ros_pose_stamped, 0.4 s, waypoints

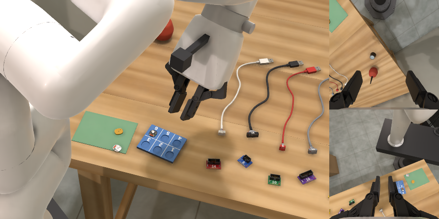R 382 -343 212, -60 -15 -79, -24 97 0, 18. L 463 54 209, 0 0 -100, 0 100 0, 89. Camera -52 -792 925, 42 49 -76, 78 -63 3
right_pose: {position: {x: 0.3823, y: -0.3430, z: 0.2115}, orientation: {x: 0.115, y: -0.939, z: 0.039, w: 0.322}}
right_gripper: {position: 0.0176}
left_pose: {position: {x: 0.4625, y: 0.0543, z: 0.2091}, orientation: {x: -0.001, y: 1.000, z: -0.001, w: 0.002}}
left_gripper: {position: 0.0890}

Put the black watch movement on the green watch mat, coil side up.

right_pose: {position: {x: 0.3918, y: -0.3108, z: 0.1746}, orientation: {x: 0.141, y: -0.907, z: 0.061, w: 0.393}}
left_pose: {position: {x: 0.4619, y: 0.0751, z: 0.2127}, orientation: {x: 0.000, y: 1.000, z: 0.000, w: 0.000}}
